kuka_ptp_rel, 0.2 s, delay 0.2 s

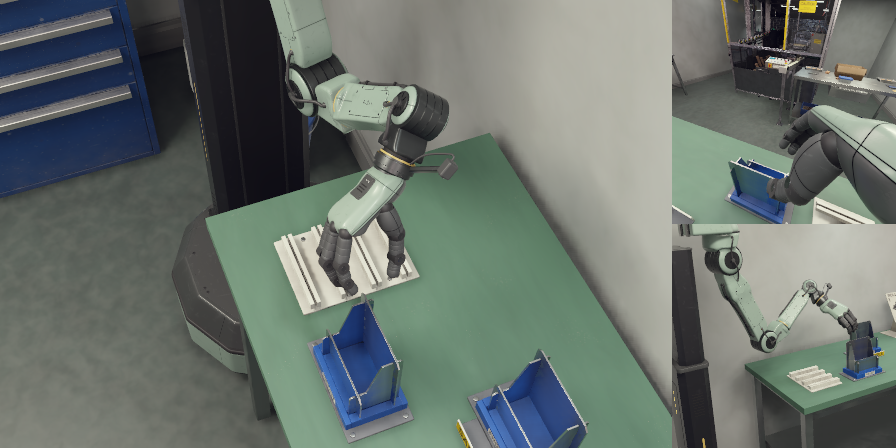R joints -12 19 111 -46 -101 88, 662 -34 244, 50 -3 -87, 4 -100 6, 54, tips 19 20 148, 27 93 150, 5 93 150, -16 93 145. Torso joints 776. Camera 1342 -367 1442, -54 22 -82, 36 93 1

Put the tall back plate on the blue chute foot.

END
